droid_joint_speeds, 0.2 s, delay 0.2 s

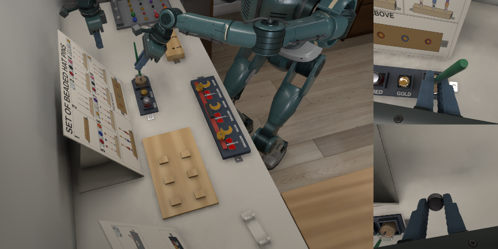R joints 109 46 -104 60 -79 95 -143, 565 -390 118, 1 0 -100, -40 -91 0, 24. L joints 103 -10 -98 68 -102 58 -131, 538 -202 103, 49 -36 -80, -58 -81 1, 7. Torso joints 248. Base. Camera 1025 535 843, -43 -45 -78, -70 72 -3

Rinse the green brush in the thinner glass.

[0.00, 0.00, 0.00, 0.00, 0.00, 0.00, 0.00, 0.84, 0.00, -0.12, 0.01, -0.12, 0.01, 0.01, 0.00, 1.00, 0.000, 0.000, 0.000, 0.00]
